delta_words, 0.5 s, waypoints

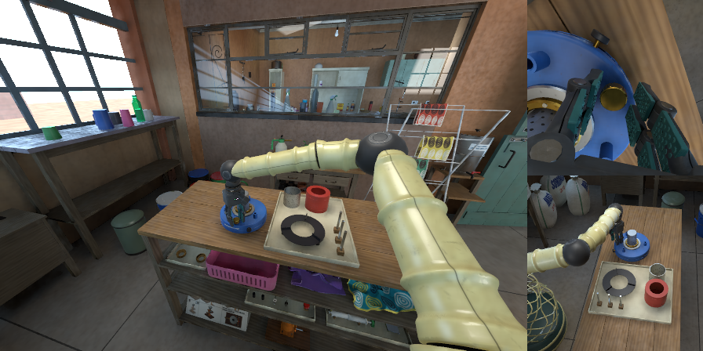R -123 518 626, 0 100 0, -85 0 -52, 40. Camera 1434, 0 44 90, 100 0 0

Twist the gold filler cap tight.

R right 0 tipaway 0 close 22
